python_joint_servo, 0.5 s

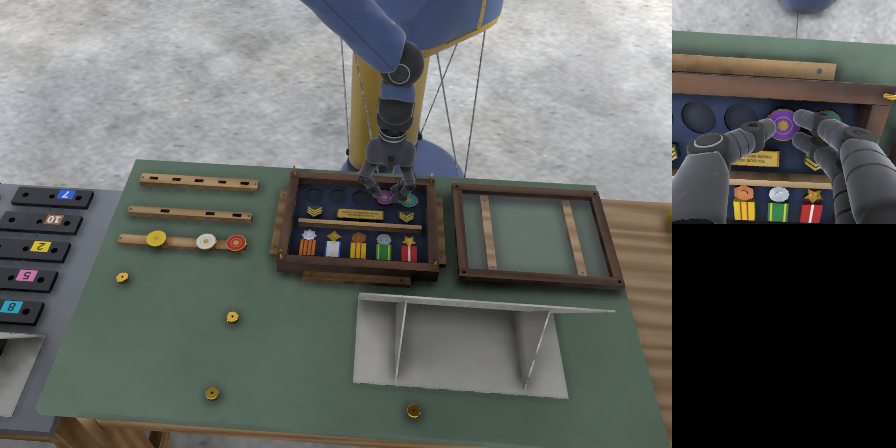R joints -15 122 -8 128 -53 10 83, 493 -563 48, -1 1 -100, 65 76 0, 20, tips 0 -21 177, 15 21 178, -15 22 179. Torso joints 631. Base. Camera 1185 -1227 1094, -50 38 -78, 59 81 1
arm.servo_j([-0.256, 2.124, -0.143, 2.230, -0.918, 0.181, 1.454])
arm.gripper.move(0.020)
arm.move_thumb(0.000, -0.021, 0.177)
arm.move_index(0.015, 0.021, 0.178)
arm.move_middle(-0.015, 0.022, 0.179)
torso.move(0.631)
base.move(0.000, 0.000, 0.000)

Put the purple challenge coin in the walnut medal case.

arm.servo_j([-0.269, 2.118, -0.140, 2.226, -0.915, 0.172, 1.452])
arm.gripper.move(0.005)
arm.move_thumb(0.000, -0.001, 0.167)
arm.move_index(0.015, 0.004, 0.171)
arm.move_middle(-0.015, 0.005, 0.172)
